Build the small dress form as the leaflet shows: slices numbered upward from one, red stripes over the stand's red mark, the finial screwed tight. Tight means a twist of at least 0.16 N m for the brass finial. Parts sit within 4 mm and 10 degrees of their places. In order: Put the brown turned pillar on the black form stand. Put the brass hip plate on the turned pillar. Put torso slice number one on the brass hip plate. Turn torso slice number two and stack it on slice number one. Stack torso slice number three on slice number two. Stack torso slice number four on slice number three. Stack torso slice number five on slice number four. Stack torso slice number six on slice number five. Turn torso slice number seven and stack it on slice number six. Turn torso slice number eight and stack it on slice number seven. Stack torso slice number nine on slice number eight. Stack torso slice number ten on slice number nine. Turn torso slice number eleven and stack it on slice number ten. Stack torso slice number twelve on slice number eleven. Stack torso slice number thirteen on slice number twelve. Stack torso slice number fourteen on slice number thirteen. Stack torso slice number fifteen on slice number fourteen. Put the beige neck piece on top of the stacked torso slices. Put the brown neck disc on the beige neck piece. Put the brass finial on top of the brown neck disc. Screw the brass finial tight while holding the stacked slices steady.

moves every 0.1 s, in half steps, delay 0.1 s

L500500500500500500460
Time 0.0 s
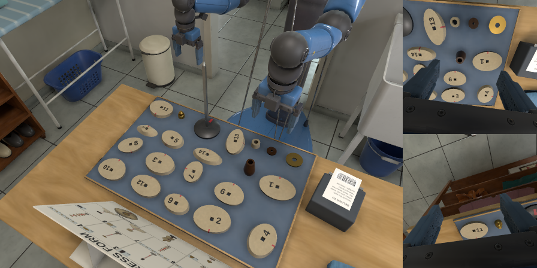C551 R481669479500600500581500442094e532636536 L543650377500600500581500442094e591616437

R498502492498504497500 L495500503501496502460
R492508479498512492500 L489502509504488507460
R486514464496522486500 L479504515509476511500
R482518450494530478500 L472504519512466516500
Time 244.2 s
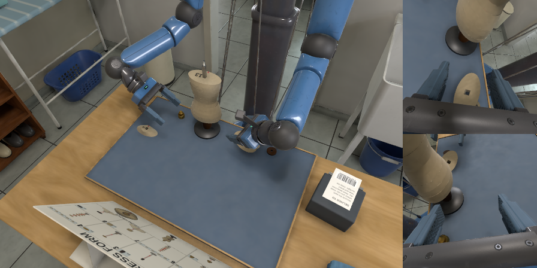C551 R467676413573555460451501413090e484627487 L521680397460564566568472568066e581627428

L518544516508520492500
L516536511504512494500
L509522505501506497500
L503506503
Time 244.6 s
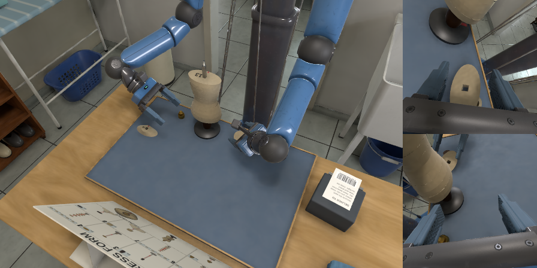C551 R467676413573555460451501413090e484627487 L524689400473562574574465557066e577625422

hold
hold
L508516499500502504497
L515532500500504509500
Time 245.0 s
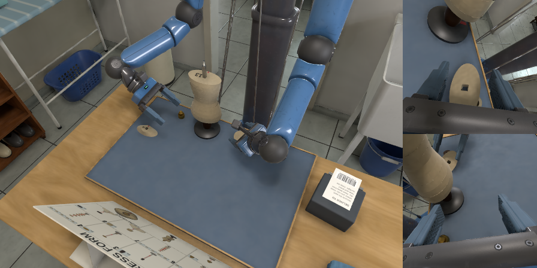C551 R467676413573555460451501413090e484627487 L525690400473562574575466557066e577625422

L513534501499502507500
L512528502
L510524502
L508520503
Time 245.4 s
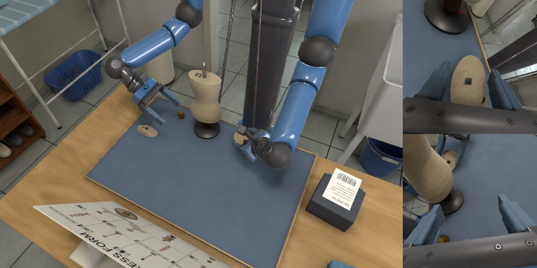C551 R467676413573555460451501413090e484627487 L528697400471561574577469555063e577624420

L505512502
hold
hold
L500500500500500500488
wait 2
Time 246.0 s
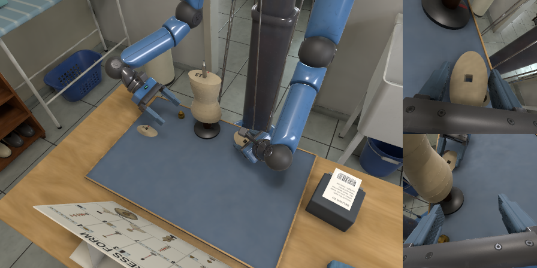C551 R467676413573555460451501413090e484627487 L529699400471561574577469556063e577624419

hold
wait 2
L500498500
L500498500500500500495
hold
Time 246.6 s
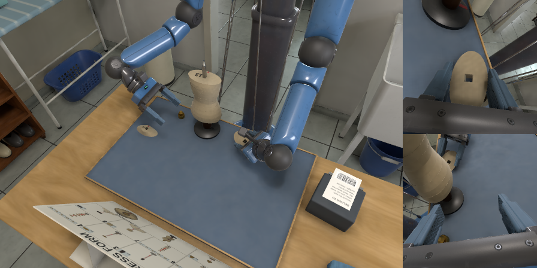C551 R467676413573555460451501413090e484627487 L529699400471561574577469556055e577624419

hold
L492490497500498504500
L485480491498498510500
L478480485495496518500
L474488481493492525500
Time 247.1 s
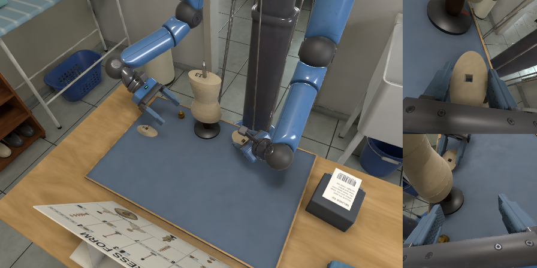C551 R467676413573555460451501413090e484627487 L526696399467561573578474557055e577624420

L473496479493492529500
L475502478493492529500
L479512481493494525500
L483518486495496519500
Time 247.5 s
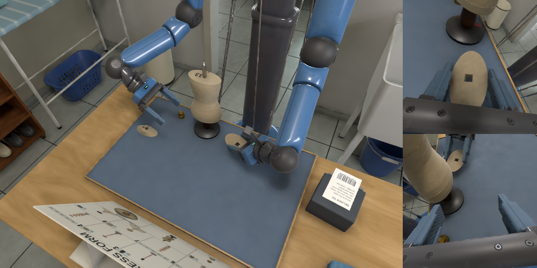C551 R467676413573555460451501413090e484627487 L521696394451556567578493562055e578624419

L490520491
L497518497499498503513
L500508500498500501500
L503502501
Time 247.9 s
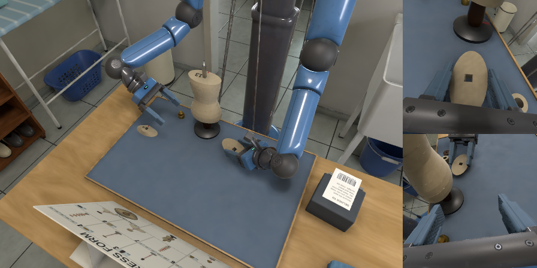C551 R467676413573555460451501413090e484627487 L519700393446553566577500564055e576622414

hold
hold
hold
hold
L501504502
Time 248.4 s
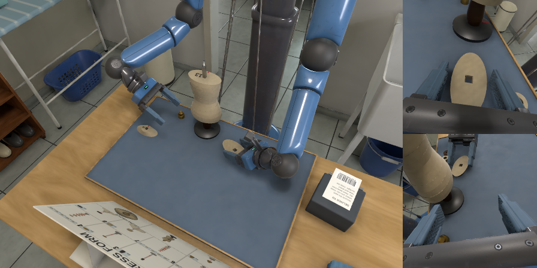C551 R467676413573555460451501413090e484627487 L519700393446553566577500563068e576622414

L503508503500500500482
L503506503
hold
hold
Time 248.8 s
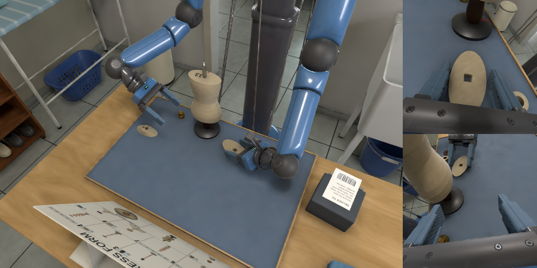C551 R467676413573555460451501413090e484627487 L519701393446553566577500563057e576622414

L500500500
hold
L500500500500500500492
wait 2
L500482500
L498464501495502504500
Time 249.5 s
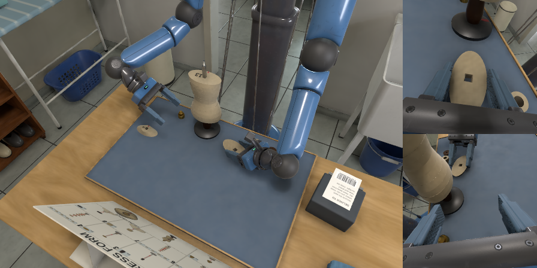C551 R467676413573555460451501413090e484627487 L519701393446553566577500563056e576622413

L497460503483512516500
L495464504471524528500
L493474505458534538500
L491482504449542544500
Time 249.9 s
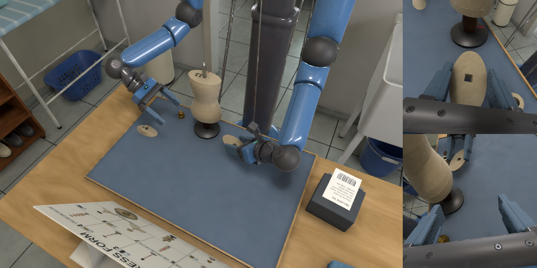C551 R467676413573555460451501413090e484627487 L519694394446555564582516555056e579625421

L490488502446544545500
L490492502446544545500
L490494502447546543500
L490494502447548543500
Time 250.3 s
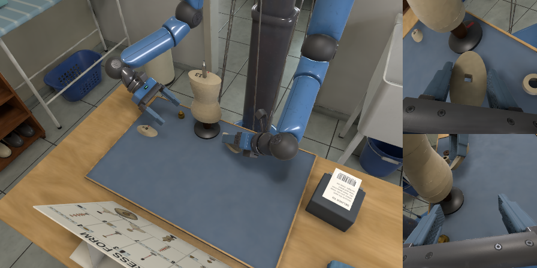C551 R467676413573555460451501413090e484627487 L517691394446562557580559512056e581627428

L489492500445548544500
L489494500444548542500
L490494502445550539500
L489494500444552537500
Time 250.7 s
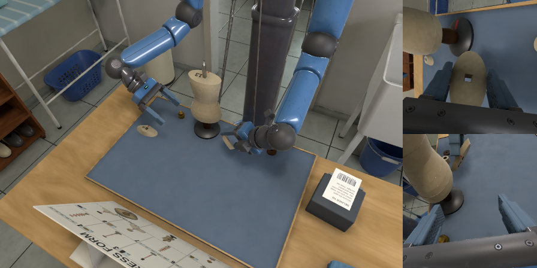C551 R467676413573555460451501413090e484627487 L514690394445567550552574458056e583627432

L489494500444552537500
L489494500446552536500
L490494502445552535500
L489494500443552534500
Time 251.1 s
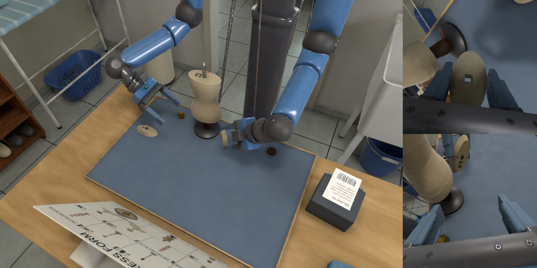C551 R467676413573555460451501413090e484627487 L512688395444571543507556417056e585628436

L490498498444552531500
L491504500449550529500
L493510499459538522500
L496518500473524514500
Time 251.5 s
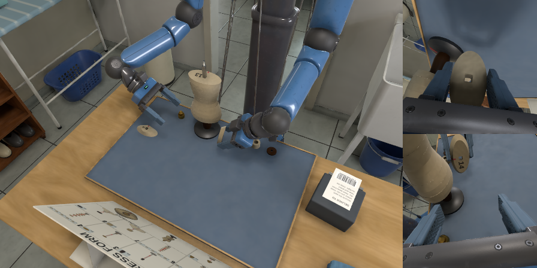C551 R467676413573555460451501413090e484627487 L510688394442574535463514408056e587628439

L498524501487512506500
L500524500496504502490
L500514500
hold
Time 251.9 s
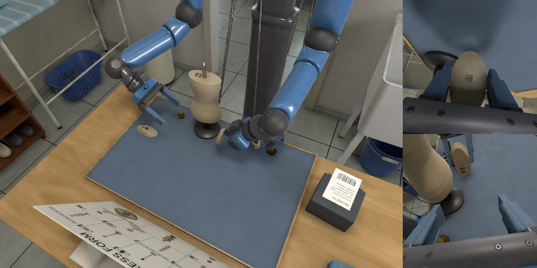C551 R467676413573555460451501413090e484627487 L509693394441574532452500412056e586628439

hold
hold
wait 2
L508502494
L519506489497500499500
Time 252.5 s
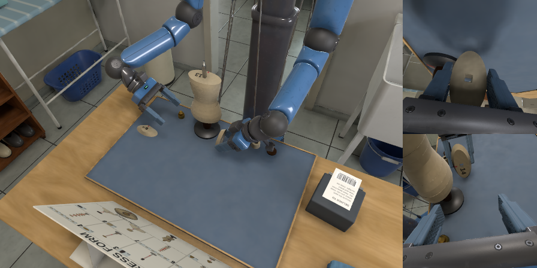C551 R467676413573555460451501413090e484627487 L509693394441574532452500412056e586628439

L525508487493500490500
L523512488489500479509
L521516489485500471500
L523520488480500465500
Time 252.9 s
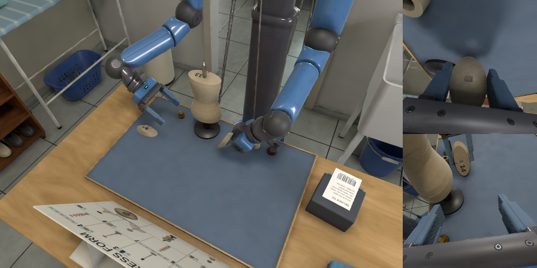C551 R467676413573555460451500413090e484627487 L513694392446579530452500412056e587628440

L521524489479500461500
L518524490479500461500
L514522492480500463500
L511514495484500472500
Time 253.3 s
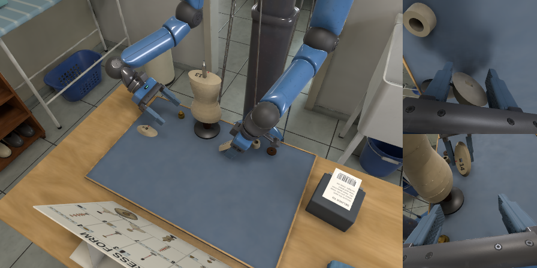C551 R467676413573555460451501413090e484627487 L518699389469594517452500412055e586628440

hold
hold
hold
L498502496500500500507
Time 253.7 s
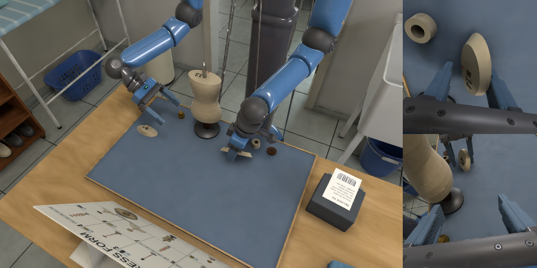C551 R467676413573555460451501413090e484627487 L519701389481598510452500412055e585628439

L498504494500500500515
L495506493
L495504493500500500512
L497504493
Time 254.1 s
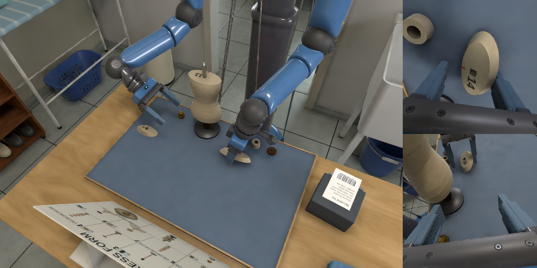C551 R467676413573555460451501413090e484627487 L519702388481598510452500412070e584628438

L497504493500500500507
L497504493
L497504493
hold
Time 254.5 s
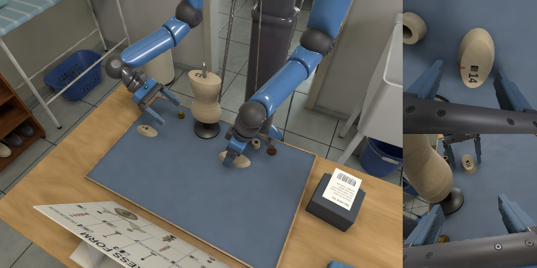C551 R467676413573555460451501413090e484627487 L518703386481598510452500412083e583628437

hold
hold
L500478500
L500458500502498499500
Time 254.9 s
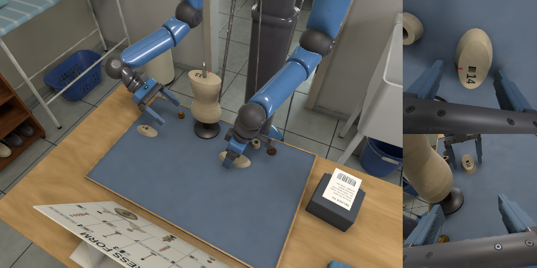C551 R467676413573555460451501413090e484627487 L517703386481598510452500412083e582628436

L502456499506482499500
L503464501513464501500
L503474501523442499500
L504484498532426497500
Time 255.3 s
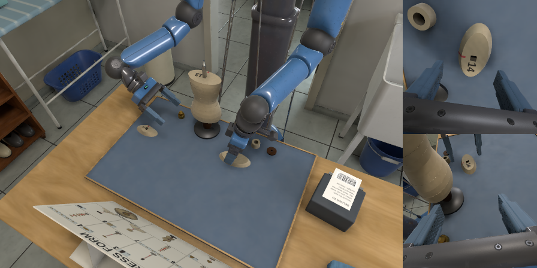C551 R467676413573555460451501413090e484627487 L518694386479597512464504407083e583628437

L502490499535420496500
L503494501537420495500
L501496502538420492500
L501498502540420491500
